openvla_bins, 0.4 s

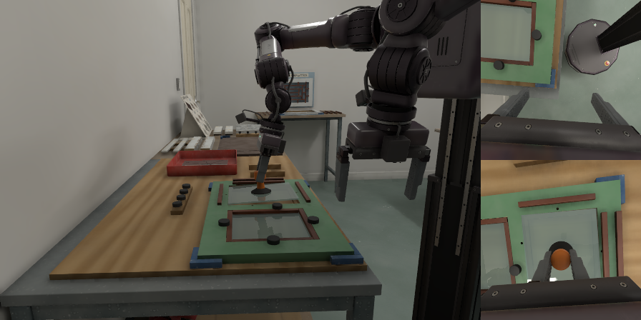R 54 44 888, -22 96 17, -2 -18 98, 30. L 233 55 556, 2 91 42, 100 -3 1, 110. Camera 330, -2 -97 -23

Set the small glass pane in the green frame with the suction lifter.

130 134 128 133 127 133 0 128 128 128 128 128 128 255
